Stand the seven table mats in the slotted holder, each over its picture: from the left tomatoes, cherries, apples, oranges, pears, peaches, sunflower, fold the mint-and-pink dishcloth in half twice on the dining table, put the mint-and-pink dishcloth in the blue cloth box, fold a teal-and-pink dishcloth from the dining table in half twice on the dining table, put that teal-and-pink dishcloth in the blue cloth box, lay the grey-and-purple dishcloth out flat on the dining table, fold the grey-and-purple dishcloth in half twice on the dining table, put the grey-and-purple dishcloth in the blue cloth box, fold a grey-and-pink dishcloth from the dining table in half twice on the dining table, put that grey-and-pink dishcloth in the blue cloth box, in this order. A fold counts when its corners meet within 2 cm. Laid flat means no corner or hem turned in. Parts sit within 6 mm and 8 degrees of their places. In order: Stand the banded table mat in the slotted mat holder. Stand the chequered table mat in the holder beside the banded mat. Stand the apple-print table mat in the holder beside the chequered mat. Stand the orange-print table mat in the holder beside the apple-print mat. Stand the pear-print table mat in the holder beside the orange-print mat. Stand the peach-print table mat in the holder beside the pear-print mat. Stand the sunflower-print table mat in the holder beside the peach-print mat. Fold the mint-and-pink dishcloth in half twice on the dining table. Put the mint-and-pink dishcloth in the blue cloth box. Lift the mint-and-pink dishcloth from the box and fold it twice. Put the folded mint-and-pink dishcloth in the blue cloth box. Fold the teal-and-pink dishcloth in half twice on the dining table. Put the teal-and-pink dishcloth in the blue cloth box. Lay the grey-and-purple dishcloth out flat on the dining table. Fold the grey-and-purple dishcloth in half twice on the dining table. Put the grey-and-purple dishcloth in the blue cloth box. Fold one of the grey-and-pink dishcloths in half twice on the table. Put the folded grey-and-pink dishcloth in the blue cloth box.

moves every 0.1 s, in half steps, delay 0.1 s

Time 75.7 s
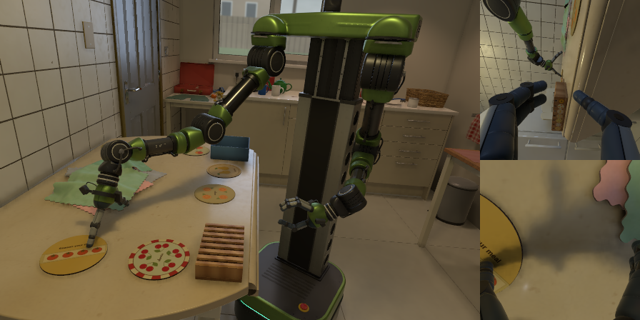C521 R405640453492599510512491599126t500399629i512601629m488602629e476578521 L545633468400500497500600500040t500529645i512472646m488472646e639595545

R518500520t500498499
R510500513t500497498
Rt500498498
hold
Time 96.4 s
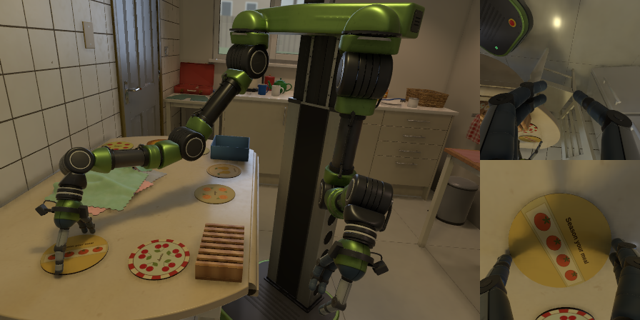C521 R395637419500600501498499600126t500417641i512582642m488582642e459583493 L550621370466594502496500400040t500529645i512472646m488472646e584608462

R477498525500506500500 B495498513
R472498529500506500500 B494498515
R470498531500508500500 B493498516
R466498534500508500500 B493497518
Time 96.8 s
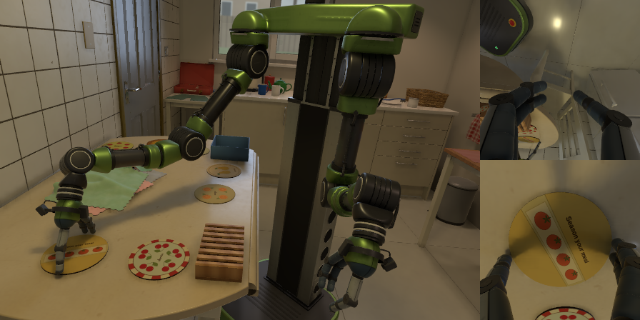C521 R395638418500600501497499600126t500417641i512582642m488582642e459582493 L557621372466594500500500400040t500529645i512472646m488472646e587608466

R463498538500510502500 B492497519
R461498542500510502500 B492497521
R458498545500510500500 B491497522
R456498545500510500500 B491496523
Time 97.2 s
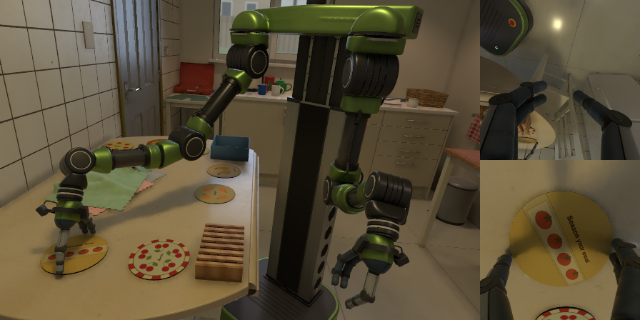C521 R395637418499600501497499600126t500417641i512582642m488582642e460582493 L568621375466594498506500400040t500529645i512472646m488472646e591608471

R454498545500512500500 B490496523
R454498547500512500500 B490496524
R452498549500512500500 B490496525
R452498549500512500500 B490496525
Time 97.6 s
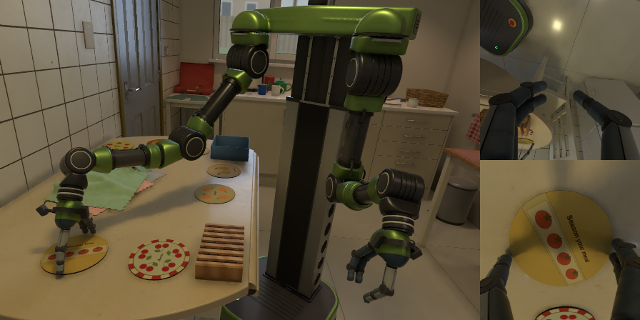C521 R395637418500600501497499600126t500417641i512582642m488582642e460582493 L578621380466594496512500401040t500529645i512472646m488472646e596608477

R452498549500512500500 B490496525
R452498549500512500500 B490496525
R452498549500512502500 B490496524
R452498549500512502500 B490497524
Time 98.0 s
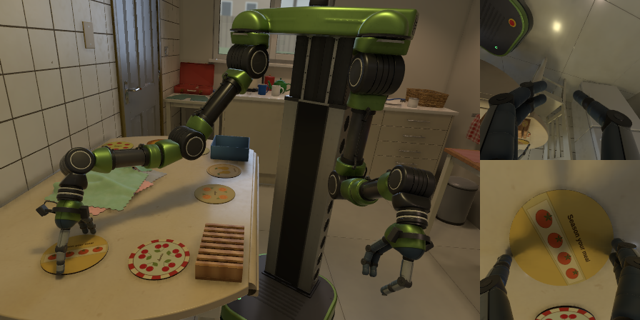C521 R395637418500600501497499600126t500417641i512582642m488582642e459582493 L589621386466594493519500402040t500529645i512472646m488472646e600608484

R454498547500512502500 B491497524
R456498545500512500500 B491496523
R459500541500510500500 B491496521
R459500541500510500500 B491497520
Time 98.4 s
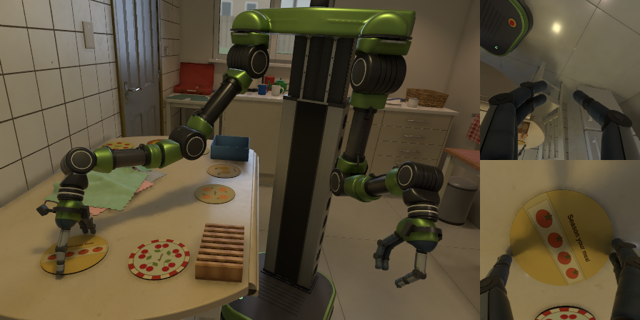C521 R395637418499600501497499600126t500417641i512582642m488582642e459582494 L599621392467594491526500403040t500529645i512472646m488472646e603608491

R461498540500510500500 B492497520
R465496536500510500500 B493497518
R468496532500508500500 B494498516
R470498529500506500500 B494498515
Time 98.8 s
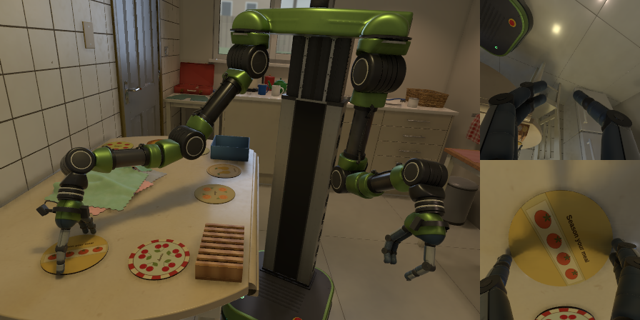C521 R395637419500600500498500600126t500417641i512582642m488582642e459582494 L607621397467594489531500405040t500529645i512472646m488472646e606608496

R475498525500506500500 B495498513
R479498522500506502500 B495498511
R481498520 B496499509
R486498514500504500500 B497499507
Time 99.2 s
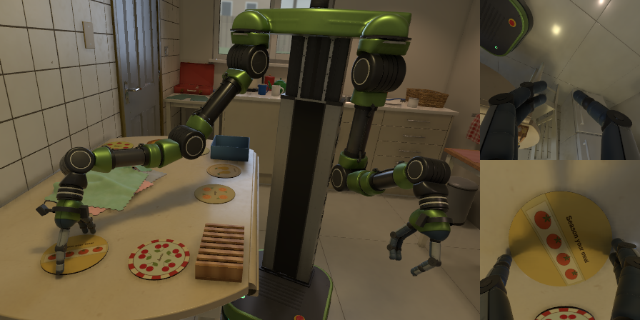C521 R395638419500600500498500600126t500417641i512582642m488582642e459582494 L612621401468594488535500406040t500529645i512472646m488472646e607608499

R491498511 B498499505
R495498507
hold
R500498504
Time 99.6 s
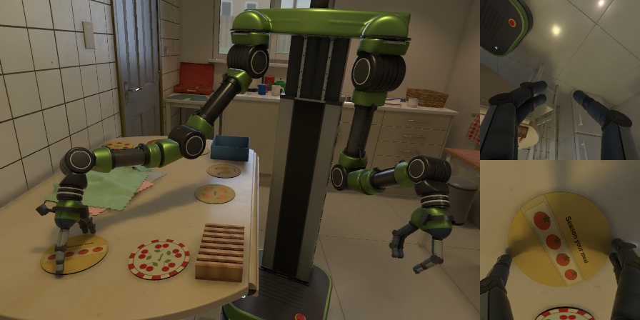C521 R395638419500600500498500600126t500417641i512582642m488582642e459581494 L614621402468594488536500407040t500529645i512472646m488472646e608608500

hold
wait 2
R502498498t500493495i500506495m500506495
R504496497500498500500t500485490i500515490m500515490
hold
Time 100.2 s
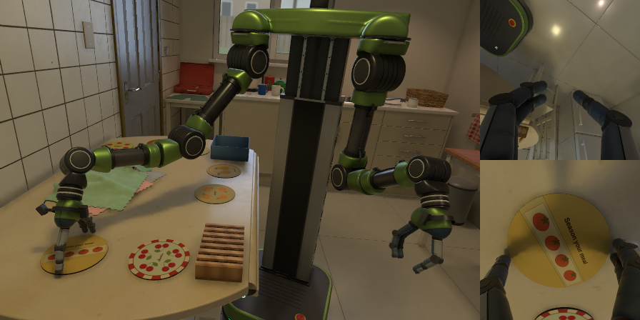C521 R394638419500600500498500600126t500411637i512587638m488587638e459581494 L614621402468594488536500407040t500529645i512472646m488472646e608608500

hold
R502500502t500497497
R502502502
R502506502
